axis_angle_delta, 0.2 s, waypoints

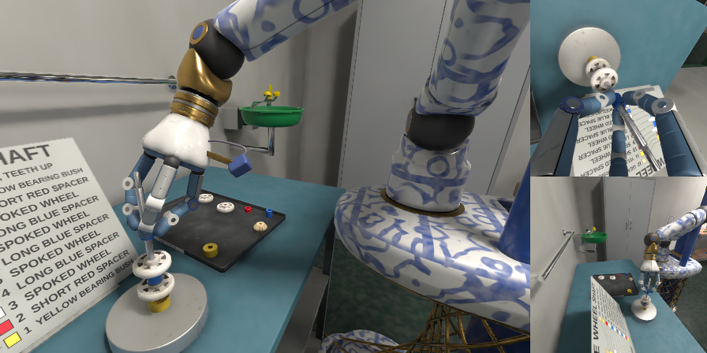R 410 413 166, 16 46 -87, 31 82 49, 14, tips 0 -14 146, 11 8 146, -15 9 147. Base. Camera 147 604 338, 42 -85 -34, -90 -44 1

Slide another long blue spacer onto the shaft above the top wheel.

position: -0.1 0.1 -3.3; rotation: 0.95 -0.31 0.00 3.5; gripper: 1.4; thumb: 0.0 -0.1 0.0; index: 0.1 0.0 0.0; middle: 0.0 0.0 0.0
base: 0.1 0.0 0.0
